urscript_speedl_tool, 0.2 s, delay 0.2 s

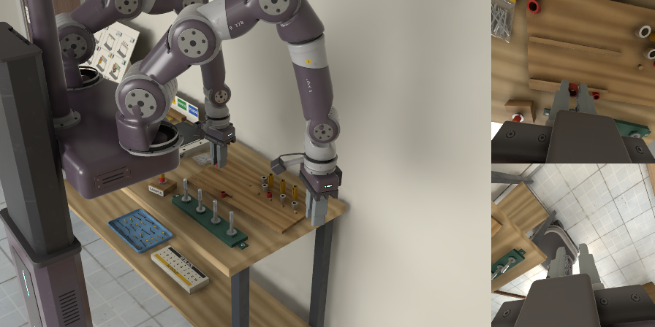R 151 770 1061, -1 100 0, 29 0 -96, 20. L -77 913 1530, 0 100 0, 72 0 -69, 15. Base. Camera 1749, 0 52 86, 100 0 0

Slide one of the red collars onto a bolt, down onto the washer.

speedl(in_tool([0.000, 0.000, 0.000, 0.00, 0.00, 0.00]), a=5) # right
rq_move(201) # right
speedl(in_tool([-0.204, 0.003, -0.057, 0.00, 0.00, 0.00]), a=5) # left
rq_move(255) # left
set_base([0.000, 0.000, 0.00])
